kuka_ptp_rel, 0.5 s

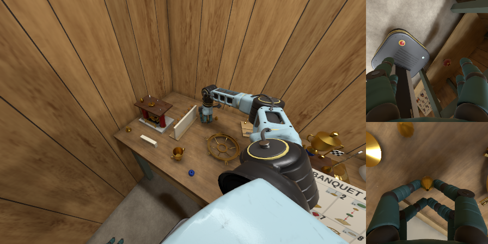R joints 49 72 -61 66 -97 76 22, 451 -557 799, 0 0 -100, -87 49 0, 17, tips 19 -16 130, 19 17 131, -19 6 127, -19 -6 127. L joints -42 12 0 132 -150 81 -40, 240 171 709, 11 -37 -92, 67 -65 34, 112, tips 19 66 131, 19 -66 131, -19 -66 131, -19 66 131. Torso joints 672. Base. Head -42 45. Camera 112 -56 1374, 53 -47 -71, -67 -74 0

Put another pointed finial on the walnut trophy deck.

R: PTP_REL {A1 5.84, A2 2.85, A3 2.66, A4 6.81, A5 -0.64, A6 8.94, A7 -29.45}
R: GRIP(3.0)
